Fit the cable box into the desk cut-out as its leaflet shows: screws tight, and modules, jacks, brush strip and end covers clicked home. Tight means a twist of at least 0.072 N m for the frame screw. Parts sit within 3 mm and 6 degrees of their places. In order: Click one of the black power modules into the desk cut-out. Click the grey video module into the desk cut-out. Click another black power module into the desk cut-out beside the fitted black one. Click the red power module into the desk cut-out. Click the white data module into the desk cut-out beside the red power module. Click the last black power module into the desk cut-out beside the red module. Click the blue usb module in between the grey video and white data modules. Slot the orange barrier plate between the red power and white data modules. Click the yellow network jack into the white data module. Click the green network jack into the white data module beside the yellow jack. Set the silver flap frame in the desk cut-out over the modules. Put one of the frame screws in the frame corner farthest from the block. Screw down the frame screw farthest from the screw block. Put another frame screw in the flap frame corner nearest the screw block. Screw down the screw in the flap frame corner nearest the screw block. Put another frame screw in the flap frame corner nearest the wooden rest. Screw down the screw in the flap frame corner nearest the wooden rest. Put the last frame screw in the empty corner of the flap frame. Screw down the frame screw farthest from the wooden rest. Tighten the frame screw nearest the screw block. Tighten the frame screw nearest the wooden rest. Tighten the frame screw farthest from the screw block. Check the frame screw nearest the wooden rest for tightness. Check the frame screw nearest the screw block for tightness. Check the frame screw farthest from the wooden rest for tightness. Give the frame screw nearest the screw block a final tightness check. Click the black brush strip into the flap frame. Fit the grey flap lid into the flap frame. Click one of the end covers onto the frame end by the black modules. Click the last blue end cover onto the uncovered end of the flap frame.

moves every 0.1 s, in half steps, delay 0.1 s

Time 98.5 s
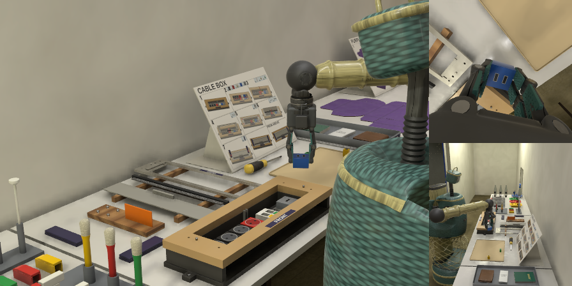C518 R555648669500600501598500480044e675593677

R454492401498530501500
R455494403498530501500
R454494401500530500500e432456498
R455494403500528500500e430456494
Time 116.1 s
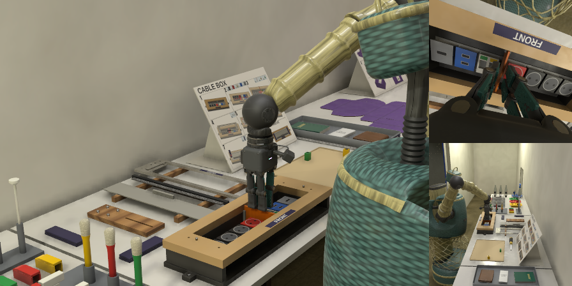C518 R524654611499600500441499419016e625542649

R537468562500480500503
R548490581500472500500
R557502590500470500500
R555506591502470499500
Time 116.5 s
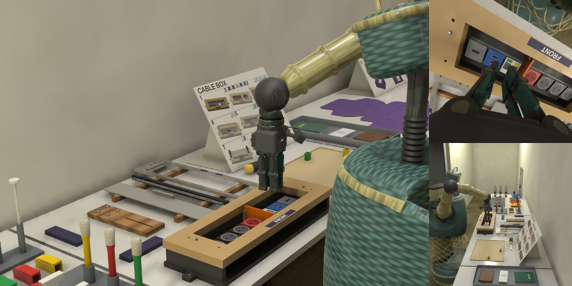C518 R534650628499600499457499410019e644551658

R554506589502468499500
R555504591502468499503
R556506592502470499500
R555506591502470499500
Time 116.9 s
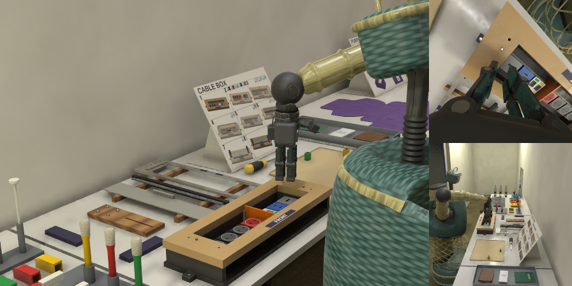C518 R546651648499600500480499402022e662564665

R555506591501468497500
R555504591502468499503
R555504591500470500500
R555504591502470499500
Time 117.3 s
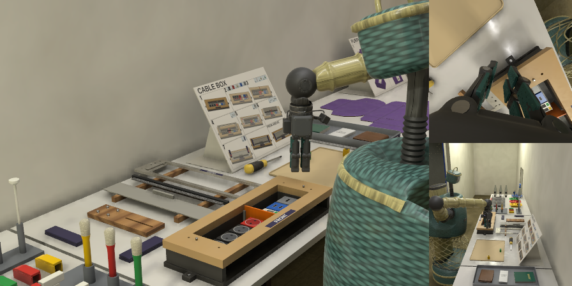C518 R558652668499600499503499400025e678577668

R553506592502468499500
R553504592502468499503
R555504591502470499500
R556506592502470499500
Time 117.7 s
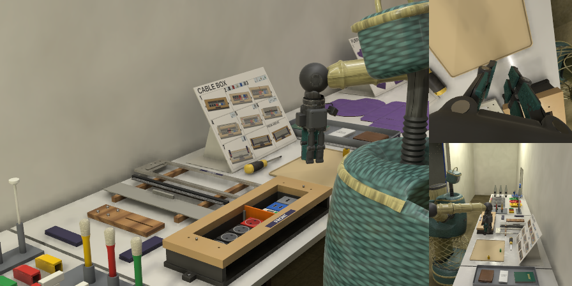C518 R570652689499600499527499404028e689588668

R556506592502468499500
R553504592502468499503
R553502592502470499500
R553504592503470501500
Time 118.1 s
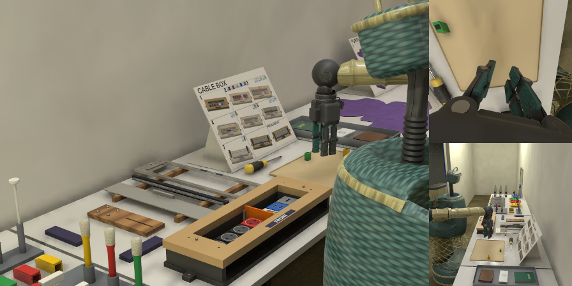C518 R583654709499600499549499413031e696595668

R556504592502468499500
R554504593502468499500e509524504
R553504592502470499500e506524506
R554504589502470499504
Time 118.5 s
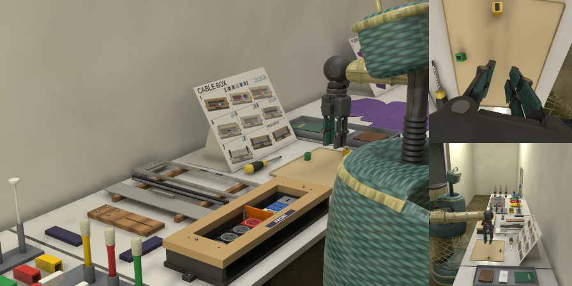C518 R595655730499600499568500427031e699601669

R552502590503470501500
R547502586503470501504
R541506573502474499500
R533510560503480498500
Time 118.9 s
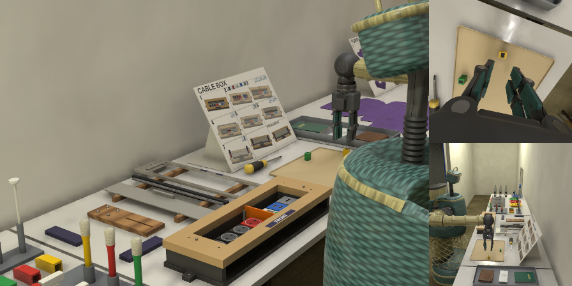C518 R605656747499600499581500441036e698603670

R521520541503486498500
R513530525502492499500
R505528511
R500520504
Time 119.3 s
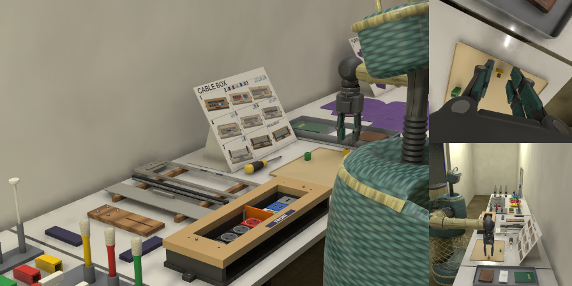C518 R610661755499600499586500449036e696605671

R497510499
hold
R499498498
hold
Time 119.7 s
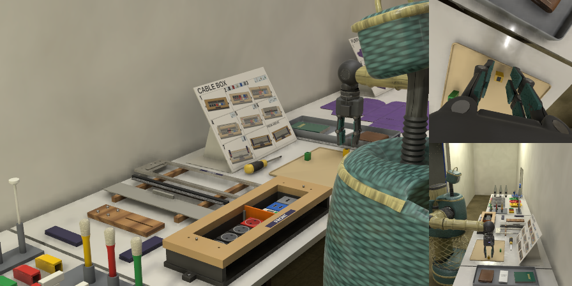C518 R610663755500600499586500449036e696606672

hold
hold
hold
hold
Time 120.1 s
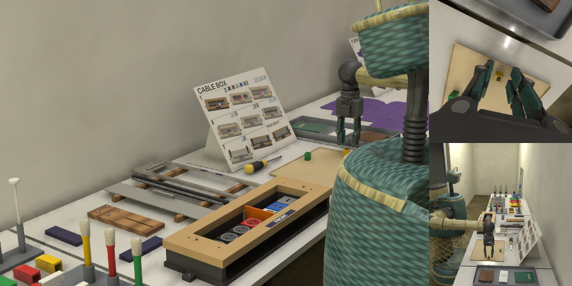C518 R610663755500600500586500449036e696606672

hold
hold
R498506497500498500500
R498516497500496500500
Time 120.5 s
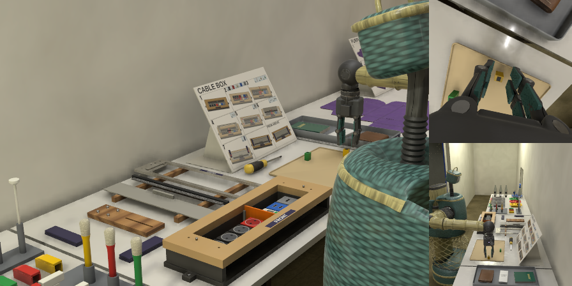C518 R609664755500600500586500449036e696606672

R499524498
R499524498
R499516498
R499506498
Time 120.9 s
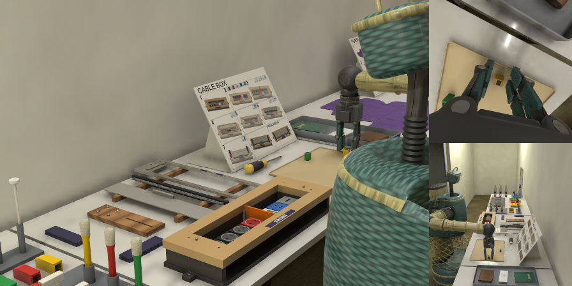C518 R609669755500600499587500450036e697607672

hold
R500500500502500499464
hold
hold
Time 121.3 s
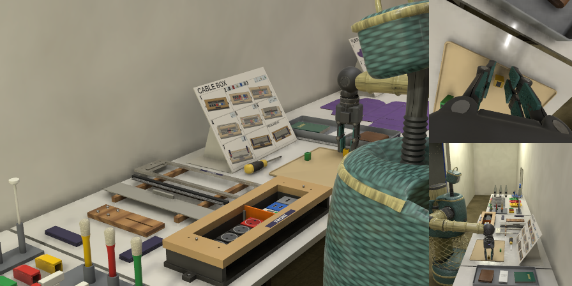C518 R609669755500600500587500450020e697607672

hold
hold
R499498498
hold
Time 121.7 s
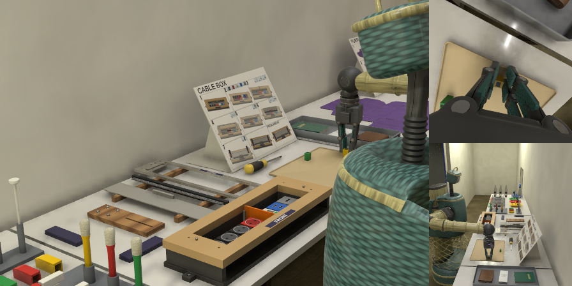C518 R609669755500600500587500450018e697607672

hold
R499474498
R497450495
R487438480
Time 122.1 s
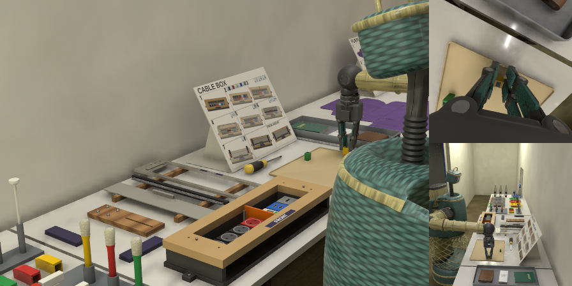C518 R609665755500600500587500450018e697607672

R477438463
R463456438500502500500
R452476419
R447488413498502501500
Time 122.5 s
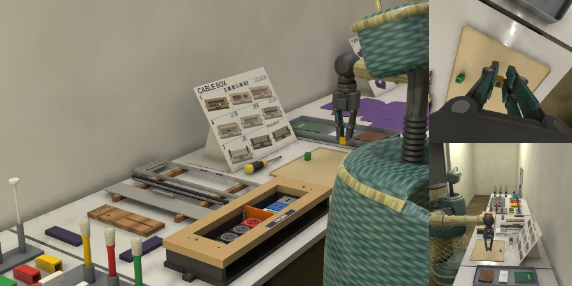C518 R603655744500600501586501449018e698603670

R445490409497502499500
R447492408497502499500
R444494408498504501500
R444494408
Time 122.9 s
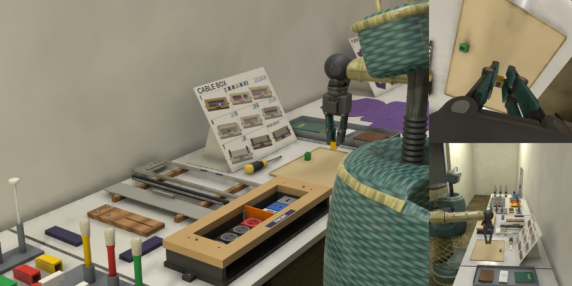C518 R592653725500600501585500448018e698600668

R445494409498502501500
R445492409498502501500
R446492407498502501500e477480505
R445494409498504501500e473476505
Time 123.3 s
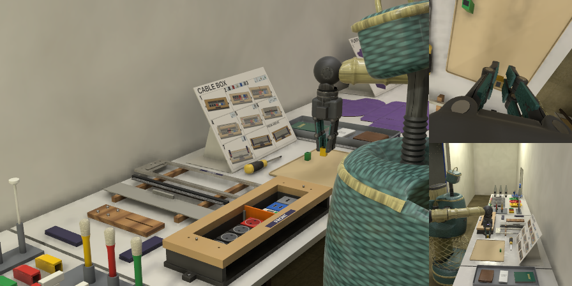C518 R580651704500600501584501446018e696596668

R445494409e468472506
R444492408498502501500e464468506
R444494408e458464505
R444494408497502499500e454462506
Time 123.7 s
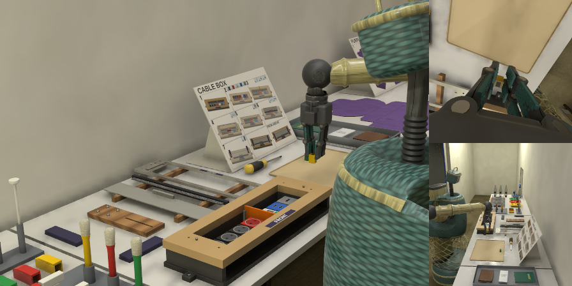C518 R567650682500600501583501445018e687587669

R445494409497504499500
R445494409
R445494409500502500500
R445494409
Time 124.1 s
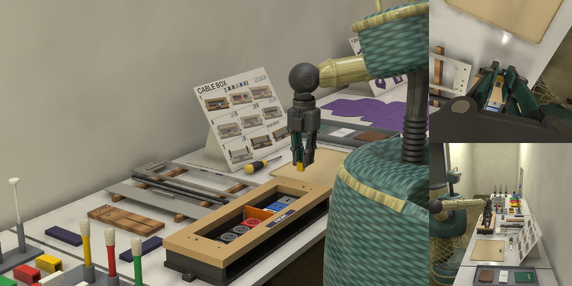C518 R555648662500600501582500443018e674577670

R444494408498502501500
R444492408498504501500
R444494408
R442494409498502501500
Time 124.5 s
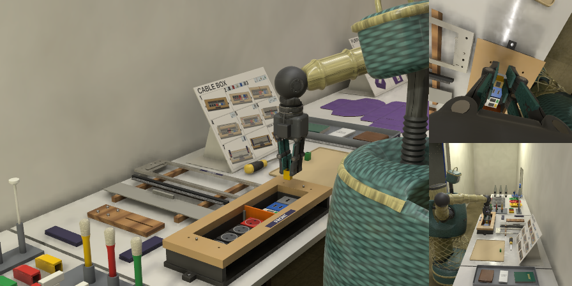C518 R545647644501600501581500441018e662569668

R444494412498502501500
R449496416498502501500
R456500426498502501500
R464514442498502501500
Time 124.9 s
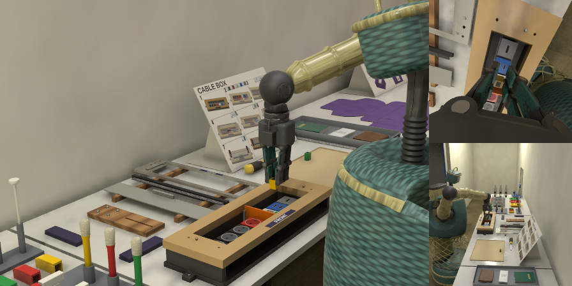C518 R533646623501600501580500440018e641557663

R473528458
R483540473
R490544485
R496536493
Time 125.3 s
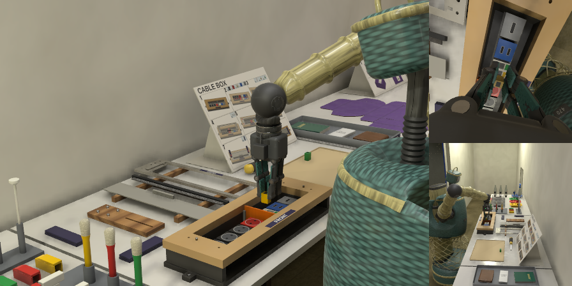C518 R529654616500600500580500440018e632556663

R499524498
hold
R500502500
hold
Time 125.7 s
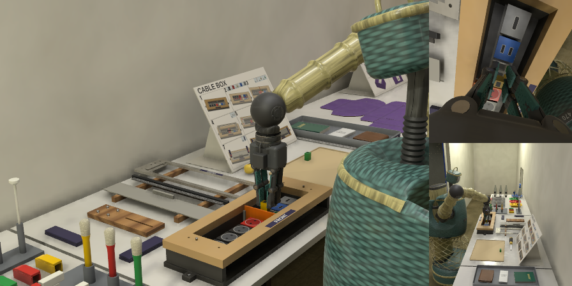C518 R529657616500600500580500440018e630557664

hold
R499500498500502500500
hold
hold
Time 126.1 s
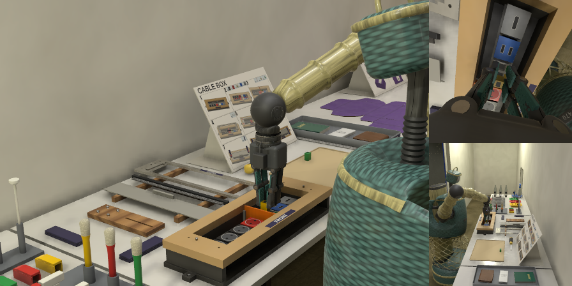C518 R529657616500600500579500439018e630557664

hold
hold
hold
R501500502
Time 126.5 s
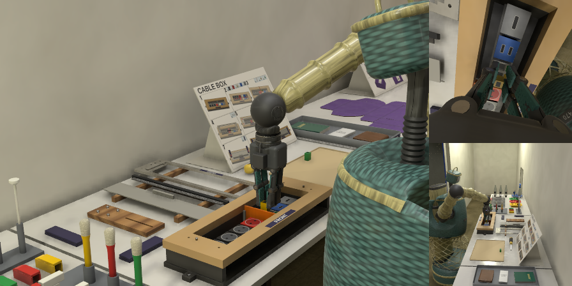C518 R529657616500600500579500439018e630557664

hold
hold
hold
R500504500
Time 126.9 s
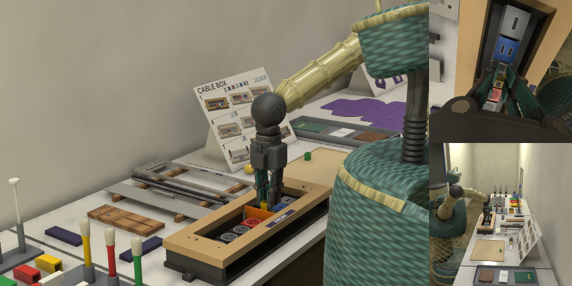C518 R529657616500600500579500439018e631557664

R499510503
R498510501
R500510500
R500510500
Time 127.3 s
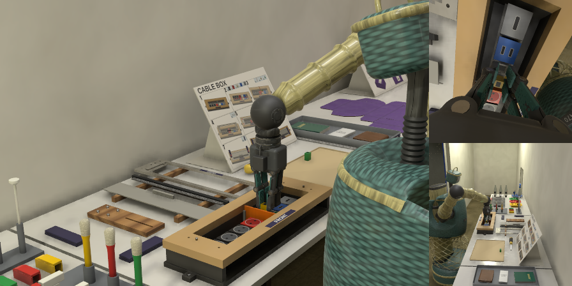C518 R529660617500600500579500439018e630557665

R500510500
R500510500
R500512500
R500514500
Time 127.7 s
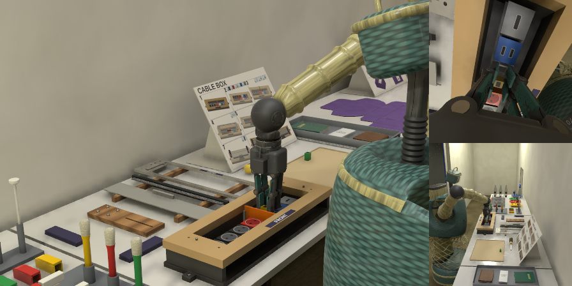C518 R529661617500600500579500439018e629558665

R500516500
R500520500
R500524500
R500518500
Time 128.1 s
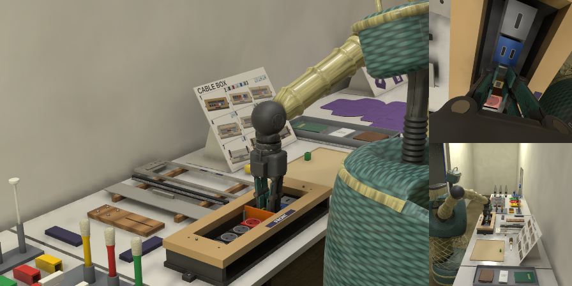C518 R529663617499600500579500439018e629559666

R500516500
R500510500
R500502500
hold
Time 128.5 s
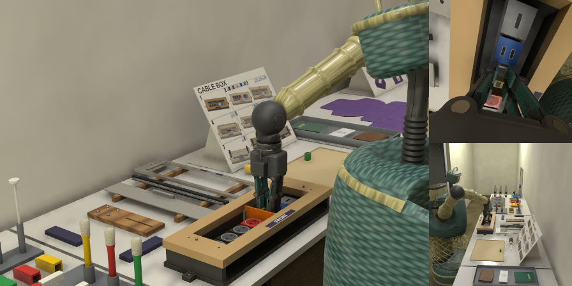C518 R529663617499600500579500439018e629559665

hold
R500500500500500500510
hold
hold
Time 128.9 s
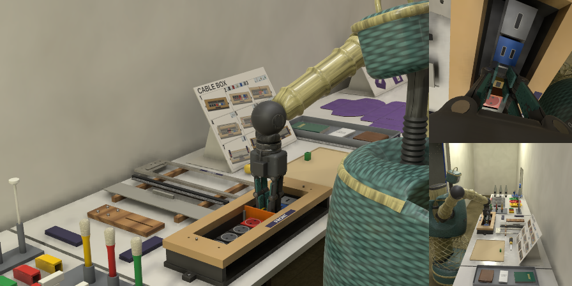C518 R529663617500600500579500439028e629559665

hold
hold
hold
hold
